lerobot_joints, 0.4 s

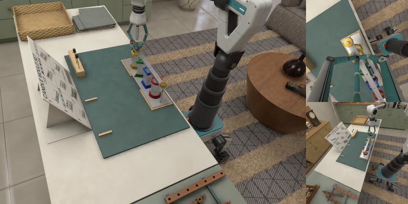R joints 82 69 -82 117 -93 90 104, 411 -267 934, 0 2 -100, -54 84 2, 8, tips 0 -9 198, 10 7 198, -8 5 198. Torso joints 354. Base. Camera 881 711 1664, -37 -58 -73, -89 44 10
{"j1.pos": 82.3, "j2.pos": 69.4, "j3.pos": -82.0, "j4.pos": 116.9, "j5.pos": -93.0, "j6.pos": 90.1, "j7.pos": 104.4, "grip.pos": 4, "thumb_x.pos": 0.0, "thumb_y.pos": -8.8, "thumb_z.pos": 198.0, "index_x.pos": 10.2, "index_y.pos": 7.3, "index_z.pos": 198.4, "middle_x.pos": -8.0, "middle_y.pos": 5.0, "middle_z.pos": 198.3, "t1.pos": 354.1, "forward.pos": 0.0, "left.pos": 0.0, "turn_left.pos": 0.0}

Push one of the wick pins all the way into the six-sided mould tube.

{"j1.pos": 82.2, "j2.pos": 69.4, "j3.pos": -82.0, "j4.pos": 116.8, "j5.pos": -93.1, "j6.pos": 90.1, "j7.pos": 104.3, "grip.pos": 0, "thumb_x.pos": 0.5, "thumb_y.pos": -1.9, "thumb_z.pos": 196.0, "index_x.pos": -1.2, "index_y.pos": -0.3, "index_z.pos": 193.9, "middle_x.pos": 3.0, "middle_y.pos": -0.1, "middle_z.pos": 194.3, "t1.pos": 353.6, "forward.pos": 0.0, "left.pos": -0.2, "turn_left.pos": 0.0}
